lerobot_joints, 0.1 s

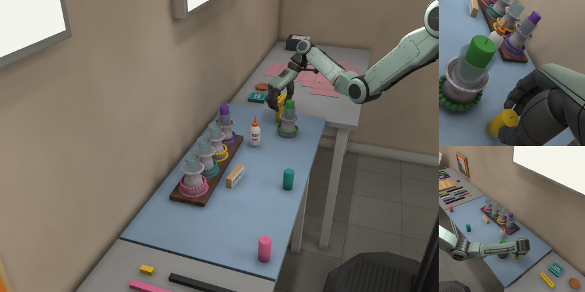R joints 35 33 72 38 -100 -78, 630 -232 900, 0 0 -100, 63 78 0, 28, tips 20 33 148, 30 80 150, 8 80 149, -13 48 76. Torso joints 681. Base. Camera 151 1353 1699, 38 -77 -52, -90 -44 -1
{"j1.pos": 34.8, "j2.pos": 33.4, "j3.pos": 71.8, "j4.pos": 37.5, "j5.pos": -99.8, "j6.pos": -77.6, "grip.pos": 25, "thumb_x.pos": 19.7, "thumb_y.pos": 32.8, "thumb_z.pos": 148.3, "index_x.pos": 30.4, "index_y.pos": 80.0, "index_z.pos": 149.7, "middle_x.pos": 8.1, "middle_y.pos": 80.3, "middle_z.pos": 149.3, "ring_x.pos": -13.3, "ring_y.pos": 48.4, "ring_z.pos": 75.7, "t1.pos": 681.0, "forward.pos": 0.0, "left.pos": 0.0, "turn_left.pos": 0.0}

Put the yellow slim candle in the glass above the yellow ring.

{"j1.pos": 34.3, "j2.pos": 34.4, "j3.pos": 76.4, "j4.pos": 38.2, "j5.pos": -103.9, "j6.pos": -73.6, "grip.pos": 11, "thumb_x.pos": 20.2, "thumb_y.pos": 40.2, "thumb_z.pos": 146.9, "index_x.pos": 30.4, "index_y.pos": 74.2, "index_z.pos": 148.7, "middle_x.pos": 8.1, "middle_y.pos": 75.4, "middle_z.pos": 148.3, "ring_x.pos": -13.3, "ring_y.pos": 48.4, "ring_z.pos": 72.7, "t1.pos": 681.1, "forward.pos": 0.1, "left.pos": 0.0, "turn_left.pos": 0.0}
